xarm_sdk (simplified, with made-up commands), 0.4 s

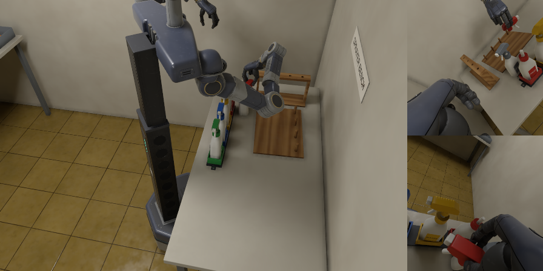R 418 51 295, -3 -3 -100, -50 87 -1, 20, tips 15 28 124, 23 63 125, 5 63 125, -10 43 56, -22 41 51. L 381 499 414, 0 1 -100, -65 76 0, 49, tips 15 -15 124, 23 -78 126, 6 -79 125, -10 -40 66, -22 -40 59. Base. Camera -326 -1173 1331, 26 66 -71, 92 -39 -3
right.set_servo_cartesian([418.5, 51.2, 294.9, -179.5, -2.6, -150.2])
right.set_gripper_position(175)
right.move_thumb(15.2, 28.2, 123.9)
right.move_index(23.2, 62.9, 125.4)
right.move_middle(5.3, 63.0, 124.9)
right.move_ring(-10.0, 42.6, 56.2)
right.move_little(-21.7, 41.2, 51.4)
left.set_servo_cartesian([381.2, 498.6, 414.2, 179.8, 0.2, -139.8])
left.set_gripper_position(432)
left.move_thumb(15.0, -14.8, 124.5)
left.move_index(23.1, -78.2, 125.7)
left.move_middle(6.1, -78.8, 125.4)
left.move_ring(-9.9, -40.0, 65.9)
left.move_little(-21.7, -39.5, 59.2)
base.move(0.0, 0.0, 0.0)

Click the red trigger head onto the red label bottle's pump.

right.set_servo_cartesian([385.5, 143.0, 295.3, -180.1, -3.5, -134.1])
right.set_gripper_position(47)
right.move_thumb(19.1, 60.2, 110.6)
right.move_index(21.0, 45.6, 118.6)
right.move_middle(5.4, 48.0, 117.9)
right.move_ring(-10.3, 42.1, 56.5)
right.move_little(-21.3, 41.1, 51.6)
left.set_servo_cartesian([381.1, 498.6, 414.5, 179.8, 0.2, -139.8])
left.set_gripper_position(434)
left.move_thumb(15.6, -14.4, 124.5)
left.move_index(23.0, -78.6, 125.7)
left.move_middle(6.4, -78.0, 125.4)
left.move_ring(-10.0, -39.9, 65.8)
left.move_little(-21.4, -39.5, 58.9)
